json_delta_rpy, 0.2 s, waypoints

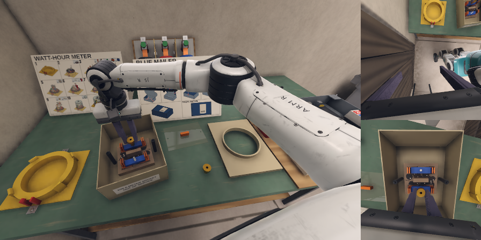R 515 43 76, 0 1 -100, 14 99 1, 27. L 139 506 413, 0 0 -100, 0 -100 0, 128. Base. Head -20 44. Camera 147 -28 488, 68 -25 -69, -34 -94 0

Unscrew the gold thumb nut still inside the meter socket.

{"right": {"position": {"x": -0.4, "y": -0.9, "z": 0.0}, "rotation": {"roll": -0.3, "pitch": -0.4, "yaw": 30.0}, "grip": 0.00}, "left": {"position": {"x": -0.3, "y": 0.0, "z": 0.0}}}
